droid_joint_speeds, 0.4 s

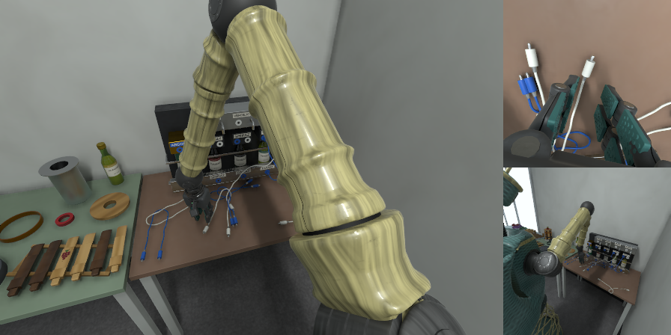R joints 130 16 4 113 -67 -23 -70, 688 -321 77, 10 -15 -98, 83 56 0, 34. Torso joints 639. Base. Head -42 37. Camera 115 -57 762, 59 -54 -60, -67 -74 0

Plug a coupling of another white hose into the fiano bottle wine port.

[-0.23, 0.51, 0.29, -0.21, 0.32, -0.28, -0.51, 0.70, 0.000, 0.000, 0.000, 0.000, 0.00, 0.00]
